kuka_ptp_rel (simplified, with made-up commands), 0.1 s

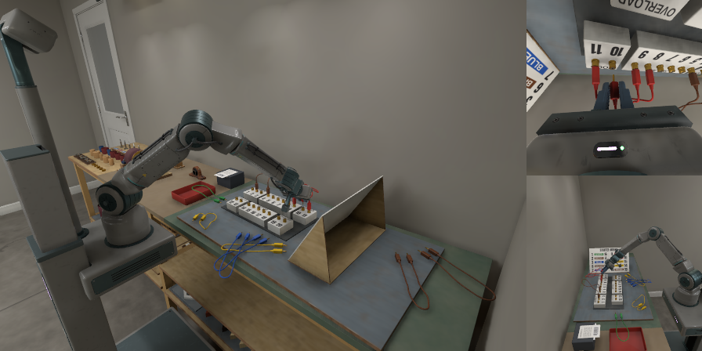R joints 60 49 26 88 47 30 -101, 642 -349 108, 71 20 -67, -27 96 0, 16. Torso joints 489. Base. Camera -227 -967 629, 67 65 -36, 68 -73 -4

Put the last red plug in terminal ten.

PTP_REL {A1 0.03, A2 0.06, A3 0.06, A4 0.05, A5 0.04, A6 -0.11, A7 -0.10}
GRIP(0.0)
